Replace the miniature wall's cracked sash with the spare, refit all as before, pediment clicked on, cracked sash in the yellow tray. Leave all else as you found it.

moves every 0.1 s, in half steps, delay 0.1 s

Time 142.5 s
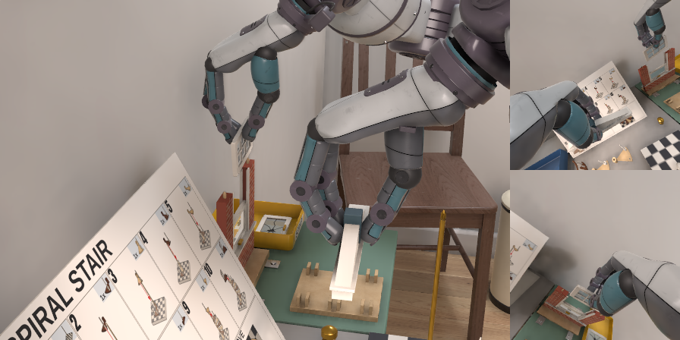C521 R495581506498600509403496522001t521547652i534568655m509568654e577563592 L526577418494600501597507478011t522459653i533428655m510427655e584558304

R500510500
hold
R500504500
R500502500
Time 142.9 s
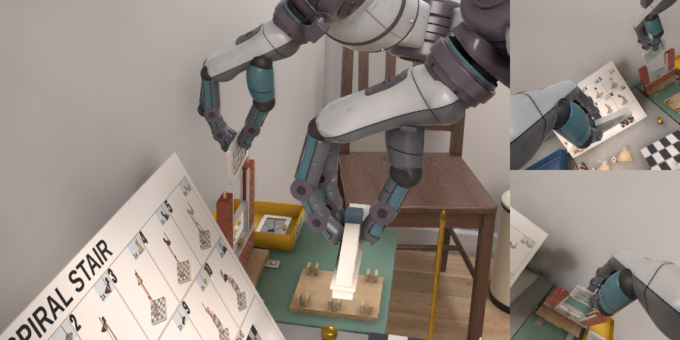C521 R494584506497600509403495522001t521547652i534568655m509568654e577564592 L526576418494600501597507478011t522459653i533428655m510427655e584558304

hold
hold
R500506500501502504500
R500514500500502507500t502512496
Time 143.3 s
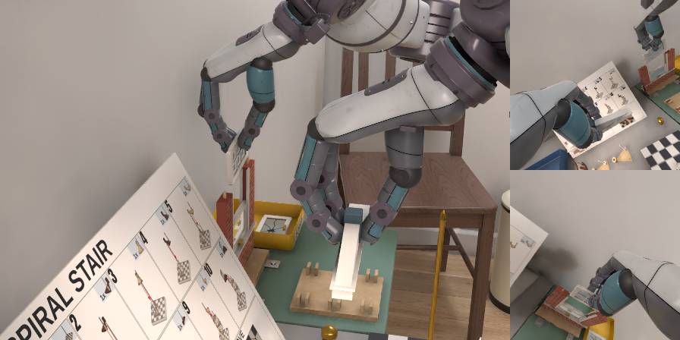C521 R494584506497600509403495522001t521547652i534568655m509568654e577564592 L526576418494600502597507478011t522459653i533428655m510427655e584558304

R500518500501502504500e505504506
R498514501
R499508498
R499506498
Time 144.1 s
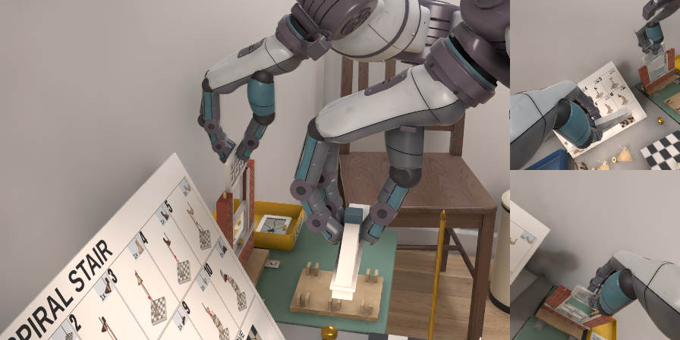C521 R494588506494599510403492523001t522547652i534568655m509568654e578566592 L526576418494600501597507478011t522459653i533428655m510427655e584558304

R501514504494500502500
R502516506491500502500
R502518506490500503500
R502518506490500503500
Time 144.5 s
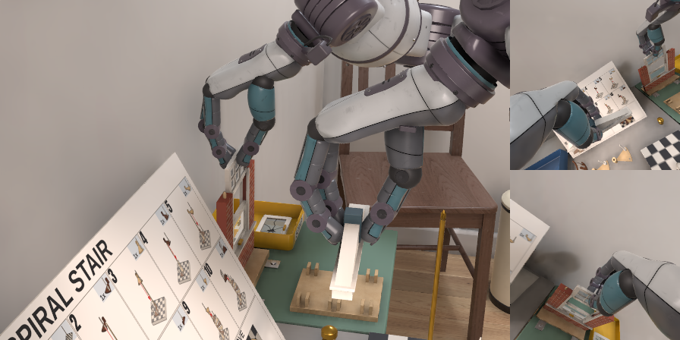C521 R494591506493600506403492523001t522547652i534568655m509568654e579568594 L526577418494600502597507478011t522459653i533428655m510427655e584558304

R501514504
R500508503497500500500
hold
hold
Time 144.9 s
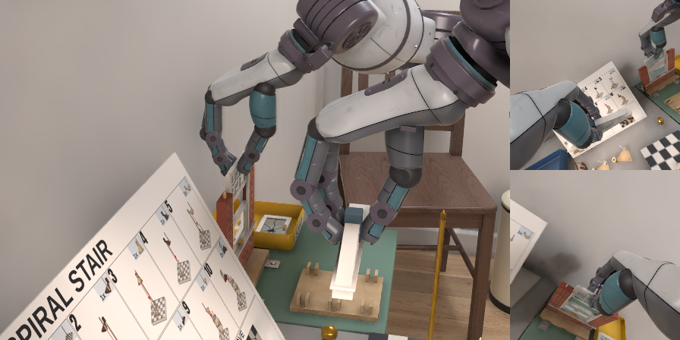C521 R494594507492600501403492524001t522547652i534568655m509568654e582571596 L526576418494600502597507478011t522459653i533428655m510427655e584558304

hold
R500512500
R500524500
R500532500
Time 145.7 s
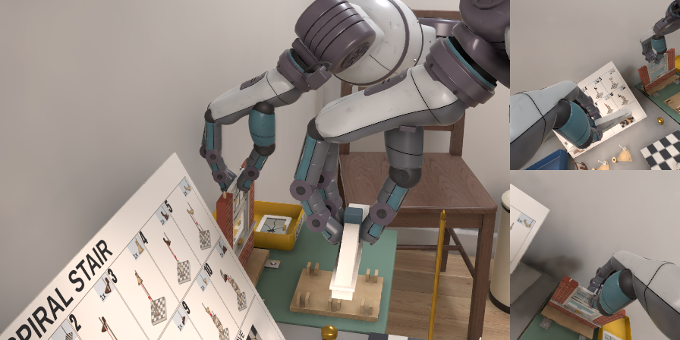C521 R494600507492600501403492524001t522546652i534568655m509568654e583574597 L526576418494600502597507478011t522459653i533428655m510427655e584558304

Rt500499500i500501500m500501500
hold
Ri500501500m500501500
Rt500499500i500501500m500501500
Rt500497500i500503500m500503500
Rt500492500i500509500m500508500
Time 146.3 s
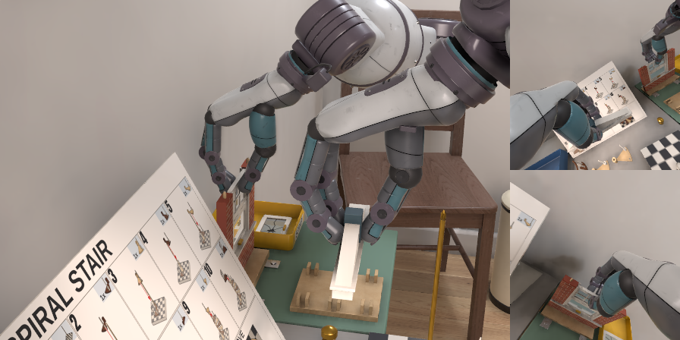C521 R494601507492600501403492524007t522544653i534570655m509571654e583575597 L526577418494600502597507478011t522459653i533428655m510427655e584558304

Rt500490500i500511500m500510500
Rt500493500
Rt500497501
hold
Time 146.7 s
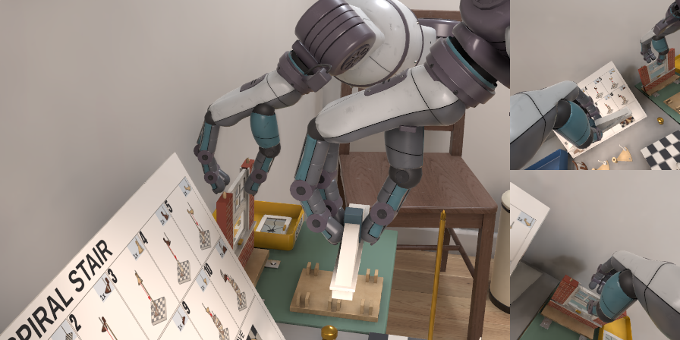C521 R494601507492600501403492524025t521535653i534581655m509580654e583575597 L526577418494600502597507478011t522459653i533428655m510427655e584558304

hold
hold
R500486500
R501470502 Lm499507498
R505446504
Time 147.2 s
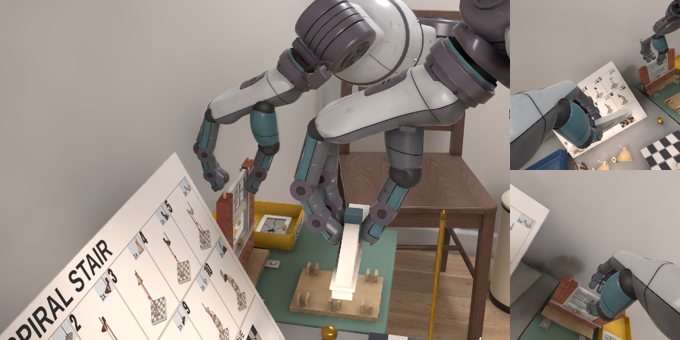C521 R494599507492600501403492524026t521535654i534581655m509581654e583574597 L526577418494600501597507478011t522459653i533428655m510427655e584558304

R512434513 L500500503
R531438537e527466529 L497500515
R550452560e553472550 L490500533
R561464577e570482559 L482498559
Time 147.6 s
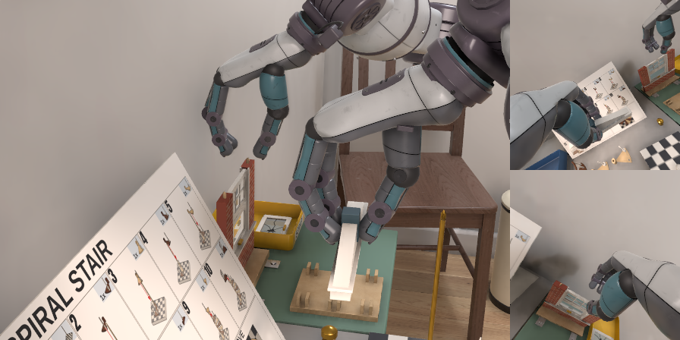C521 R500586514492600501403492524026t521535654i534581655m509581654e588567602 L525577420494600502597507478011t522459653i533428655m509427655e580558306

R563470580e578486559 L475500582498500501500
R564472577e585484559 L468502597
R565476576500498497500 L466502604
R567480578 L467502605
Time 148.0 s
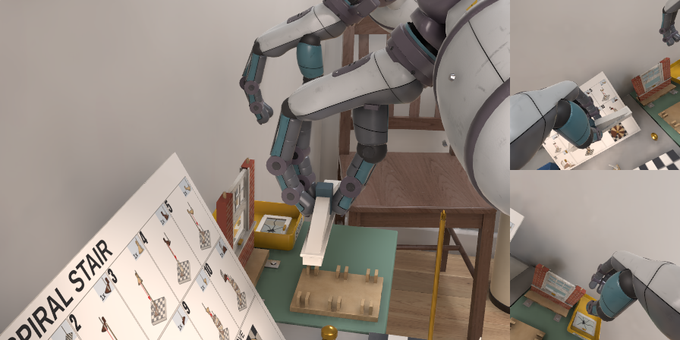C521 R512580528492600501403492524026t521535654i534581655m509581654e601565612 L519576437493600501597507478011t522459653i533428655m509427655e565558318

R566486580 L468506607e415498603
R566488580 L468506607e425494603
R567492578 L468506607e434494601
R561494570 L467508605e442494602
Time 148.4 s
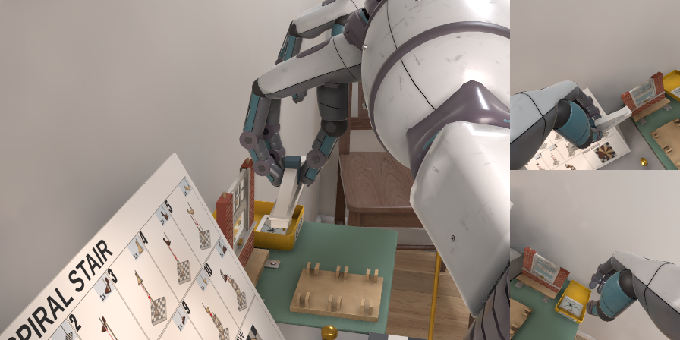C521 R526577545492600502403492523026t521535654i534581655m509581654e622564622 L512578459494600501597506478011t522459653i533428655m509427655e547558339

R550496560 L466512604498500501500
R537496545 L466516604
R524498532500498497500 L466518604
R515500519 L466520604e467502595
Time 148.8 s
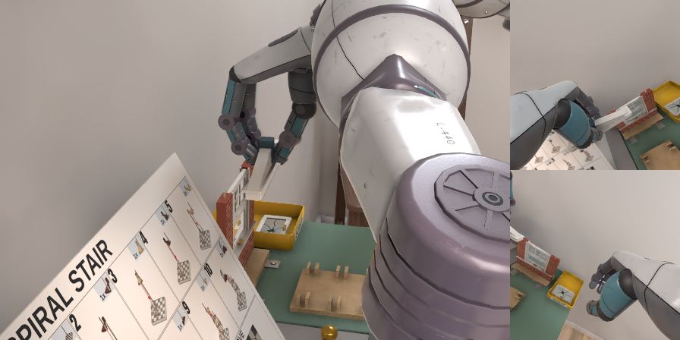C521 R536577556493600502403492523026t521535654i534581655m509581654e641562628 L505580481494600500597506478011t522459653i533428655m509427655e535557361

R510500510 L466518601e473498593
L469516594e478502587
R501500502 L473518581e484506575
L482526552e492508549
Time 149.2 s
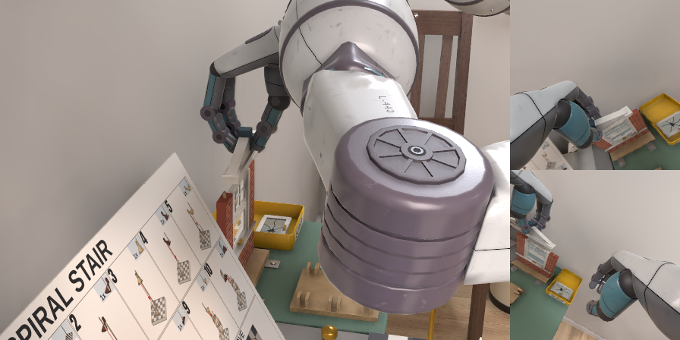C521 R538577559493600502403493522026t521535654i534581655m509581654e645562629 L498584502494600500597506478011t522459653i533428655m509427655e529557382

L491530524e497514520
L498526504
L500516497
hold
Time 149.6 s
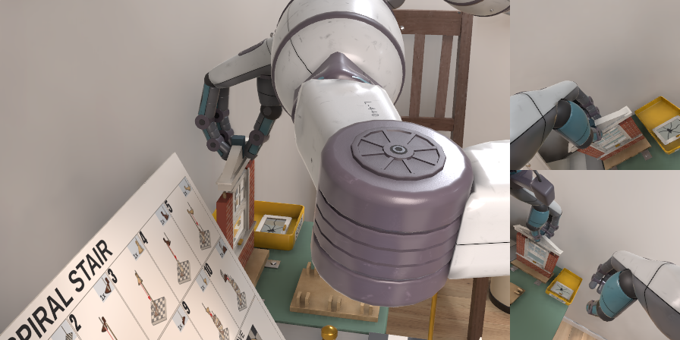C521 R538577558493600502403493522026t521535654i534581655m509581654e645562629 L496589507494600500597506478011t522459653i533428655m509427655e527560388

L500502500
hold
hold
hold
L497502500498502504500
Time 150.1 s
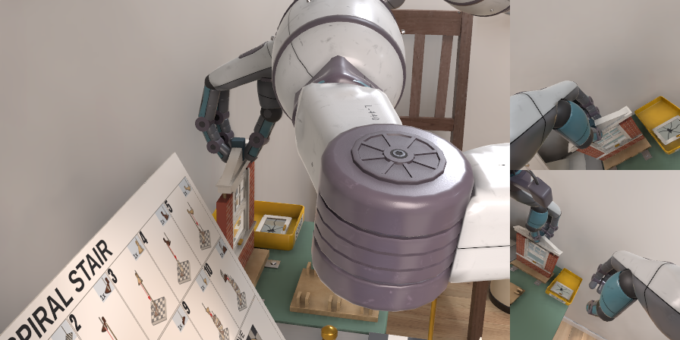C521 R538577559493600502403493522026t521535654i534581655m509581654e645562629 L496590507493600500597507478011t522459653i533428655m509427655e527560388

L496504501496502505500
L497506502498502504500
L498508501
L500512500
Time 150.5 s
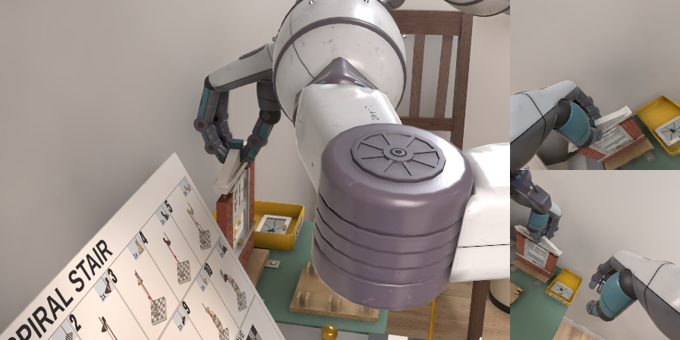C521 R538577559493600502403493522026t521535654i534581655m509581654e645562629 L496590507491600499597509476011t522459653i533428655m509427655e527560388

L500514500
L500512500
L500506500
hold
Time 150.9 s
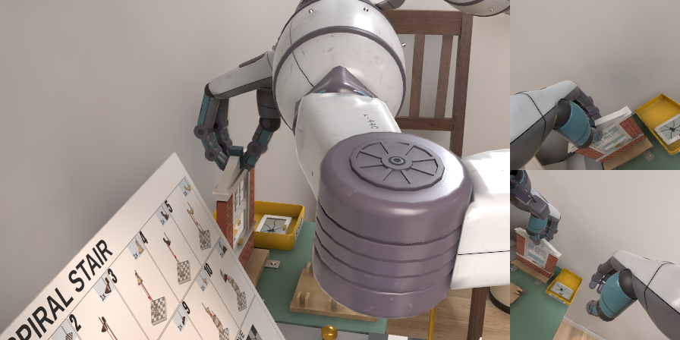C521 R538577558493600502403493522026t521535654i534581655m509581654e645562629 L496593507491600499597509476011t522459653i533428655m509427655e527562388

hold
L500504500t501478493i499510497m499511495
L500510500t502471489i498513495m499515492
L500516500t503470489
L500524500i498514495
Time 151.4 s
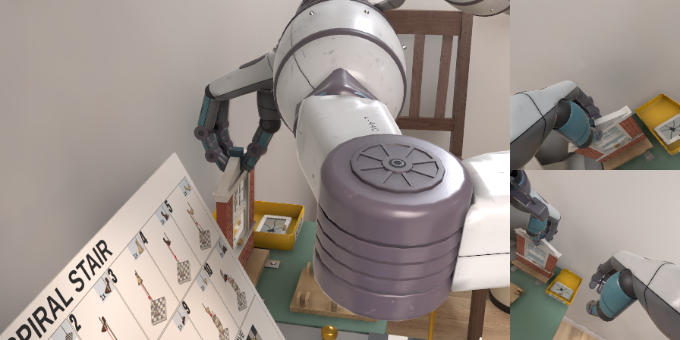C521 R538576558493600502403493522026t521535654i534581655m509581654e645562629 L496593507490600499597509476010t522458653i533428654m510427655e527563388

L498530501m498515493
L498532501
L498532501
hold
hold
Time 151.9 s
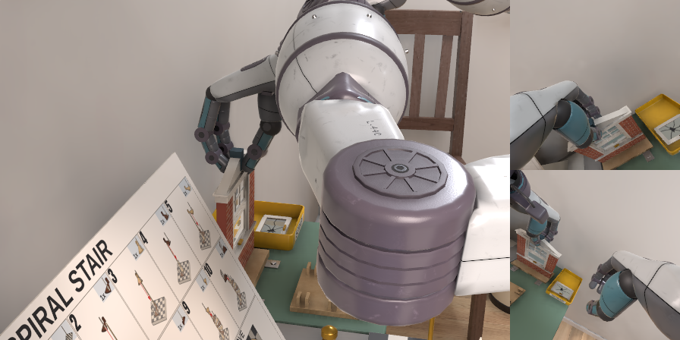C521 R538576558493600502403493522026t521535654i534581655m509581654e645562629 L496594507490599500597510476010t521458653i534428655m508427654e528564387

L498518501
L498508501e500492503
L498500501
L498494501
L498492501
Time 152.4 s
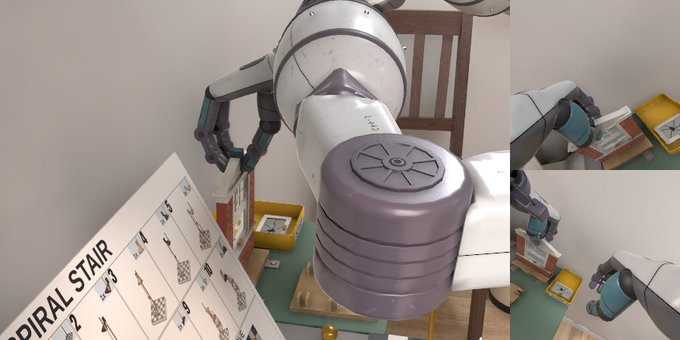C521 R538577559493600502403493522026t521535654i534581655m509581654e645562629 L496594507491600499597509476010t521458653i534428655m508427655e527562388

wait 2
L498498501t501484495i498507497m500508496
L498500501t500499500i500501500m500501500
Lt500501500i500499500m500499500
hold
L500502500t500500499i500499500m500499500
Li500499500m500499500
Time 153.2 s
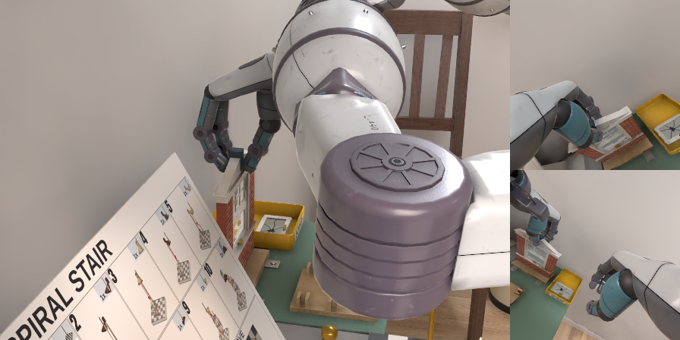C521 R538576559493600502403493522026t521535654i534581655m509581654e645562629 L495593507491600499597509476014t521461653i534427655m508426655e527562388

Lt500504500i500494500m500494500
Lt500508500i500491499m500492499
Lt500510500i499489499m500491499
Lt500505500i499493500
hold
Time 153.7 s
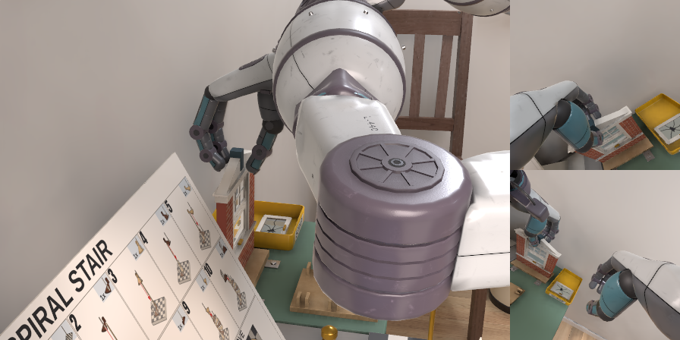C521 R538577559493600502403493522026t521535654i534581655m509581654e645562629 L495594507491600499597509476030t521468653i534418654m509418654e527562388

Lt500499500
hold
L500498500
L500488500
L500472500
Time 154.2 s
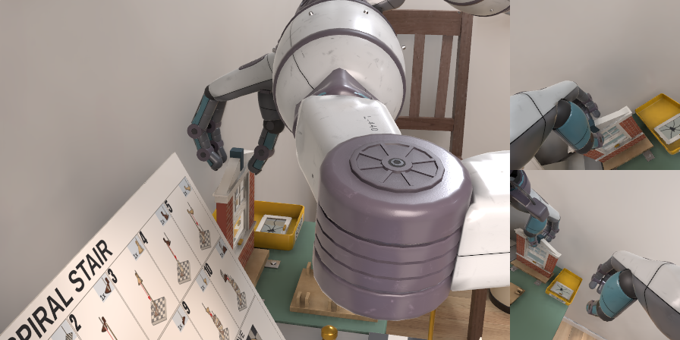C521 R538577559493600502403493522026t521535654i534581655m509581654e645562629 L495593507491600499597509476034t521469653i533415655m509415654e527562388

L501450502
L505436496e500462500
L521434479
L541442458
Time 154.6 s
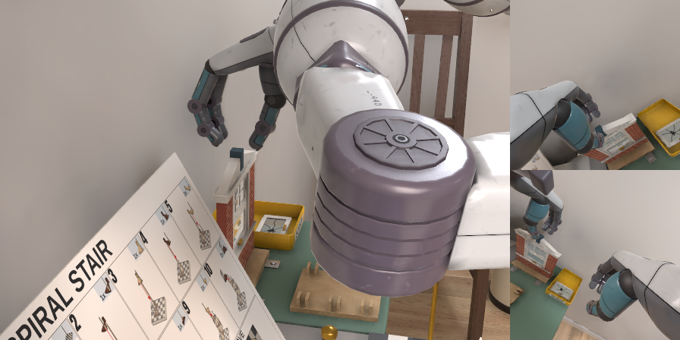C521 R538577559493600502403493522026t521535654i534581655m509581654e645562629 L496583506490600499597509476034t521469653i533415655m509415654e527557388

L558458444
L564474436e512486443
L558484441e512488450
L548486451e511490459
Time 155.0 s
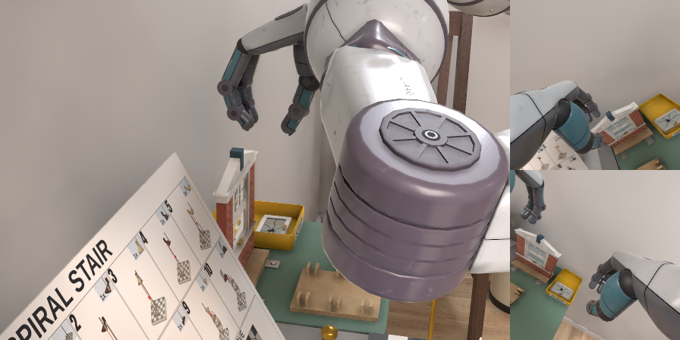C521 R538577558493600502403493522026t521535654i534581655m509581654e645562629 L508575495490599500597510476034t521469653i533415655m509415654e529553379

L536490465
L525496476
L515498486
L508498491
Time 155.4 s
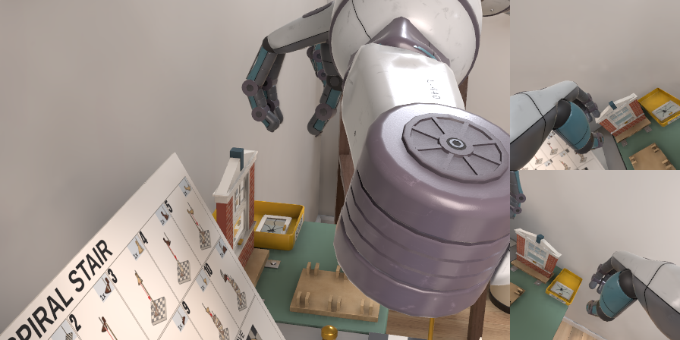C521 R538577558493600502403493522026t521535654i534581655m509581654e645562629 L515573488490599499597510476034t521469653i533415655m509415654e531552372

hold
hold
L500500500
hold
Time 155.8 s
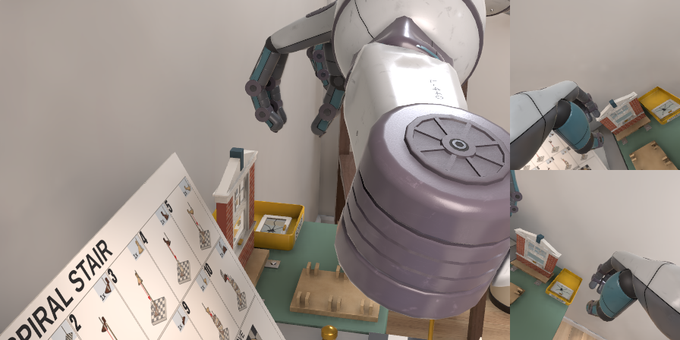C521 R538577558493600502403493522026t521535654i534581655m509581654e645562629 L516573487490600499597509476034t521469653i533415655m509415654e531552371

hold
hold
hold
hold
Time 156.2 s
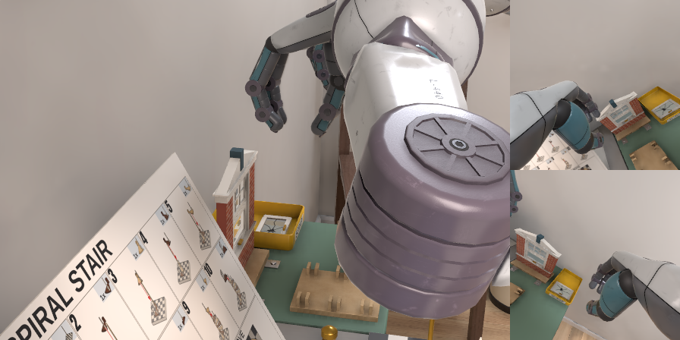C521 R538577558493600502403493522026t521535654i534581655m509581654e645562629 L516573487490600499597509476034t521469653i533415655m509415654e531552371

hold
hold
hold
hold
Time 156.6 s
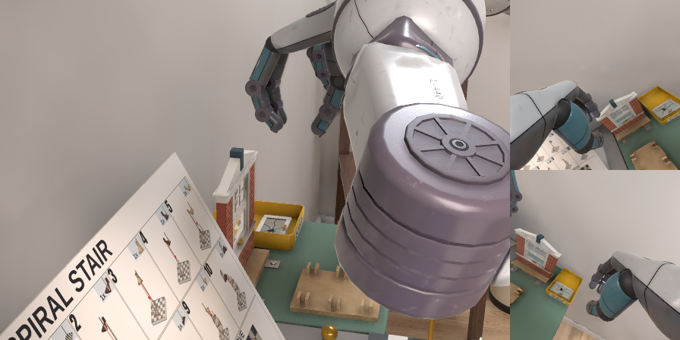C521 R538577558493600502403493522026t521535654i534581655m509581654e645562629 L516573487490600499597509476034t521469653i533415655m509415654e531552371

done
